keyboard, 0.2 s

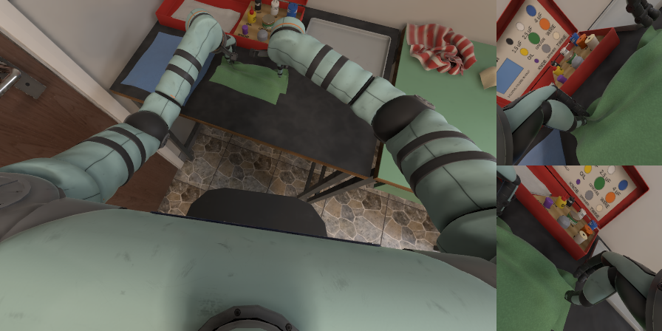R 102 503 484, 0 100 0, 35 0 94, 26, tips 12 20 104, 18 58 106, 4 59 105. L -70 529 547, 0 100 0, -36 0 -93, 0, tips 10 -38 103, 19 -43 106, 4 -53 104. Base. Head 8 66. Camera 548, -2 95 30, 100 2 0

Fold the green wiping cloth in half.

R> d1 f2 w1 x1 thumb 0 1 -1
